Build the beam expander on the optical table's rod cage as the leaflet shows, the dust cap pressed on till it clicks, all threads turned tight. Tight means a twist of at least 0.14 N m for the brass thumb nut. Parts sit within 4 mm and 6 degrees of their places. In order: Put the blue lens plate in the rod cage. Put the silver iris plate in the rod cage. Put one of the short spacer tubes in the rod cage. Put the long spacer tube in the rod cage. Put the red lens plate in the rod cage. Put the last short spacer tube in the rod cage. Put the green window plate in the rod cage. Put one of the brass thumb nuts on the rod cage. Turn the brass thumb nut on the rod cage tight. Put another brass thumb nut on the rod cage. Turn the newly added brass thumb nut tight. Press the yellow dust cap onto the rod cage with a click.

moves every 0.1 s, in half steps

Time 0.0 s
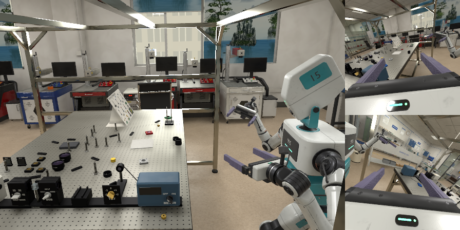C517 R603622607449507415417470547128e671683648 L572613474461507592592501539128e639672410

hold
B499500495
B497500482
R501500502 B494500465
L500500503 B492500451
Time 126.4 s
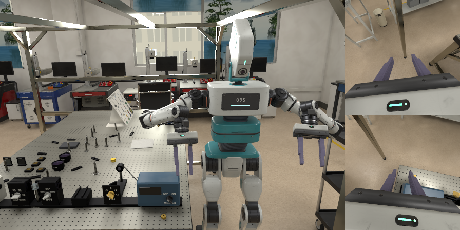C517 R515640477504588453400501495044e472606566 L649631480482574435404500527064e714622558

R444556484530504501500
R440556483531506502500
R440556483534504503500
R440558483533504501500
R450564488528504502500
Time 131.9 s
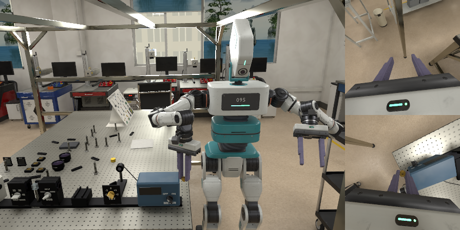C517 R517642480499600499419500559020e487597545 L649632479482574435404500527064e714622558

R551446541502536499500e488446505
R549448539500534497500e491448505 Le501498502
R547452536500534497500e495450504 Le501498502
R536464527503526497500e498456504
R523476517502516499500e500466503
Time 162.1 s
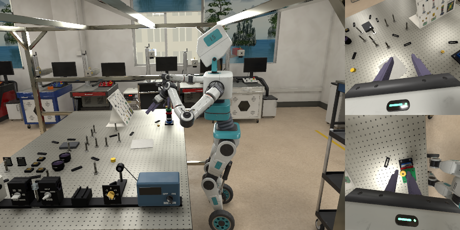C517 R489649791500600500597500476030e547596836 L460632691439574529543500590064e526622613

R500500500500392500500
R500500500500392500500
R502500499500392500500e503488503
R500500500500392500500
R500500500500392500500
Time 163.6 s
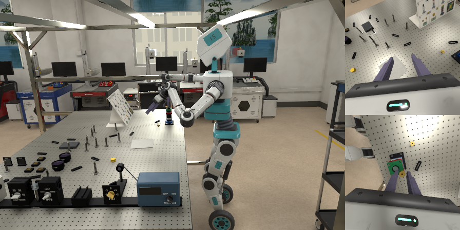C517 R489649791500600500404500526030e547593836 L460632691439574529543500590064e526621613

R500500500500392500500
R500500500499392498500
R500500500499392498500
R500500500500392500500
R500500500500392500500
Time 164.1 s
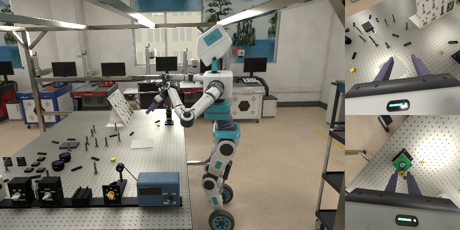C517 R489649791500600500428500430030e547593836 L460632691439574529543500590064e526621613

R500500500500392500500
R500500500500392500500
R500500500500392500471
R500500500500392500500
R500500500500402500500
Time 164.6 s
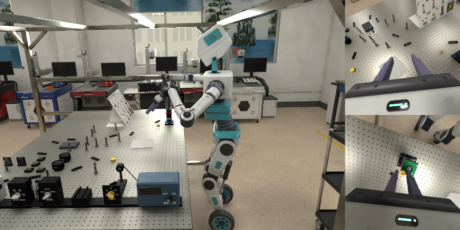C517 R489649791500600500524500403030e547592836 L460632691439574529543500590064e526621613

R500500500500444500500
R500500500500496500500
R500500500502550499500
R500500500502590499500e500496500
R500500500501606502500
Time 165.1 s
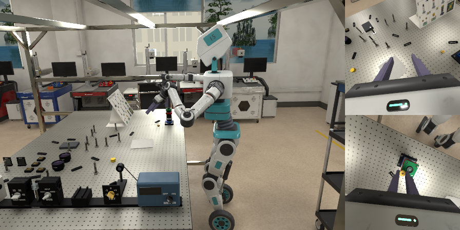C517 R489649791501600500512500401021e547592836 L460632691439574529543500590064e526621613

R500500500501608502500
R502500499500608500500
R500500497500608500500
R500498497500608500500
R500498497500608500500
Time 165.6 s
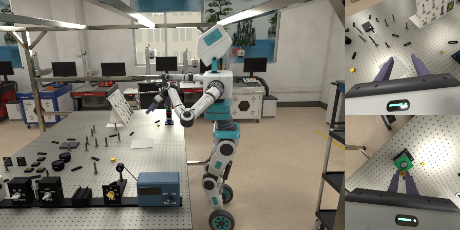C517 R489649791500600501420501439021e547593836 L460632691439574529543500590064e526621613

R499498496500608500500
R499498496500608500500
R499498496498608501500
R496498495500608503500e501496502
R496498495500608503500
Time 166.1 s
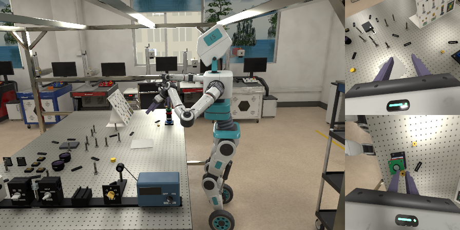C517 R489649791501600501407501538021e547593836 L460632691439574529543500590064e526621613

R496498495500608503500
R495498497500608503500
R496498498500608503500
R496498498500608503500
R496498498501608502500
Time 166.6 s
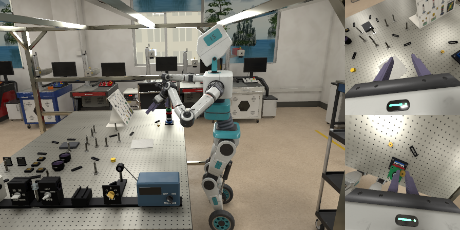C517 R489649791501600500486500599020e547594836 L460632691439574529543500590064e526621613

R497498500501608502500
R497498500500608503500
R497498500501608502500
R497498500501608502500
R497498500501608502500
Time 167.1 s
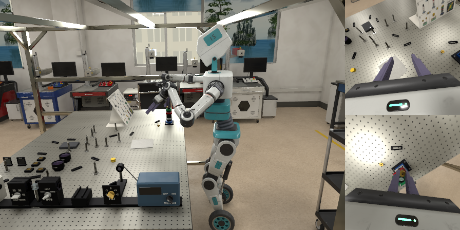C517 R489649791501600500578499563020e547595836 L460632691439574529543500590064e526621613

R497498500501608502500e501496502
R497498500501608502500
R497498500501608502500
R497498500500608500500
R497498500500600500500
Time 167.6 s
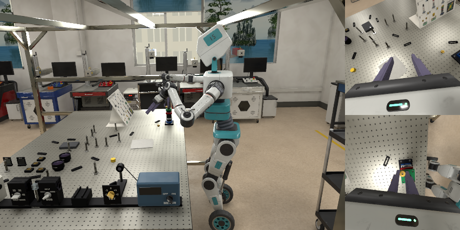C517 R489649791501600500594499465020e547596836 L460632691439574529543500590064e526622613

R497498500501562502500
hold
R497498500498504501500
hold
R497498500500498500510
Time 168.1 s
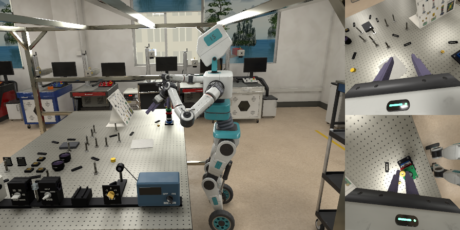C517 R489649791501600500580499440020e547596836 L460632691439574529543500590064e526621613

R497498500501492502500
R497498500500482503500
R497498500498446501500
R500500500500412500500
R500500500500396500500
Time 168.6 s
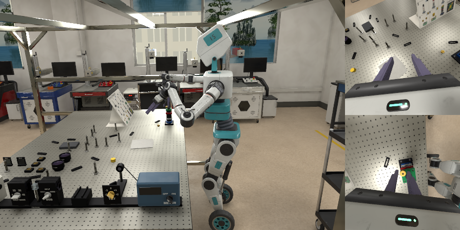C517 R489649791500600500597500476030e547596836 L460632691439574529543500590064e526621613

R500500500500394500500
R500500500500394500500
R500500500500394500500
R500500500500394500500
R500500500500394500500
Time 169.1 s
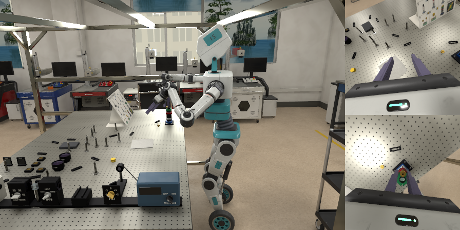C517 R489649791500600500571500570030e547595836 L460632691439574529543500590064e526622613

R500500500500394500500
R500500500499394498500
R500500500499394498500
R500500500500394500500
R500500500500394500500
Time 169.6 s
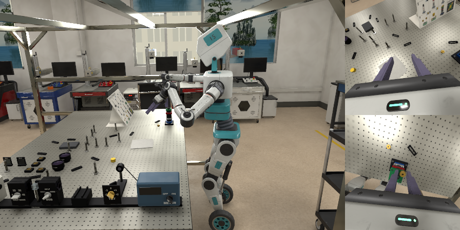C517 R489649791501600500477500597030e547594836 L460632691439574529543500590064e526621613

R500500500500396500500
R500500500500396500500
R500500500500394500500
R500500500499394498500
R498500501499394498500
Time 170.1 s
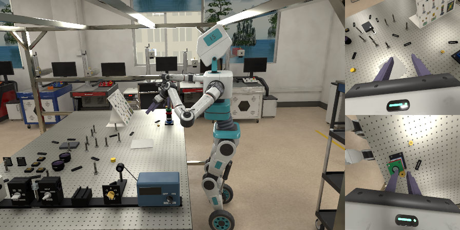C517 R489649791501600500405500532030e547593836 L460632691439574529543500590064e526621613

R498498501500394500500
R500498500500394500500
R500500500500394500500e503490503
R500502500499394498500
R502500499499394498500
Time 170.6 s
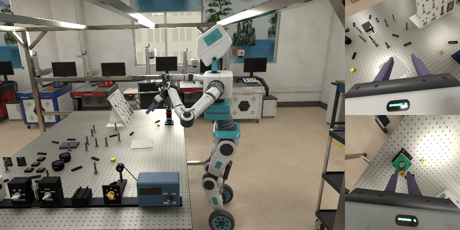C517 R489649791500600500423501436030e547592836 L460632691439574529543500590064e526621613

R502500499500394500500
R500500500500394500500
R498500501500394500471
R500500500500394500500
R500500500500404500500
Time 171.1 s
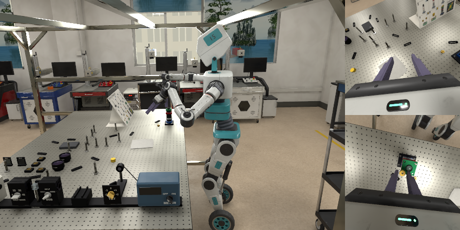C517 R489649791500600500514500401030e547592836 L460632691439574529543500590064e526621613

R500500500500446500500
R500500500500496500500
R500500500500550500500
R500500500500590500500
R500500500500604500500
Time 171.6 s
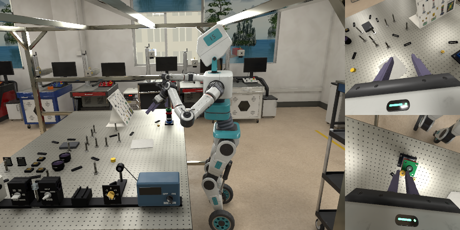C517 R489649791500600500501500400020e547592836 L460632691439574529543500590064e526621613

R500500500500606500500
R500500497500606500500
R500500497500606500500
R500500497500606500500
R500500497500606500500e500498500
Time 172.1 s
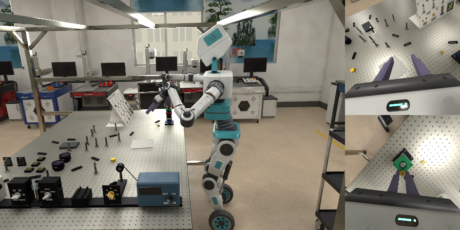C517 R489649791500600500415501447020e547593836 L460632691439574529543500590064e526621613

R497500497500608500500
R497500497500608500500
R497500497501606502500
R497500497500606503500
R497500497500606503500
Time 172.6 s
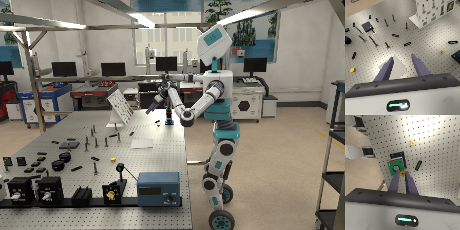C517 R489649791501600501411501545020e547593836 L460632691439574529543500590064e526621613

R496500498500606503500
R496498498500608503500
R496498498500608503500e501498502
R496498498500608503500
R496498498501608502500
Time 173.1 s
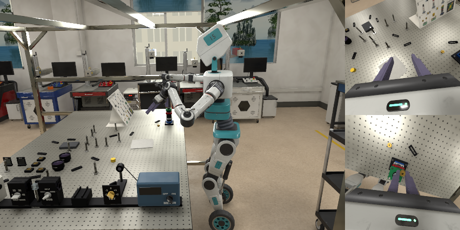C517 R489649791501600500491500600020e547594836 L460632691439574529543500590064e526621613

R496498498501608502500
R496498498500608503500
R497498500500608503500
R499498498500610500500
R499498498500610500500
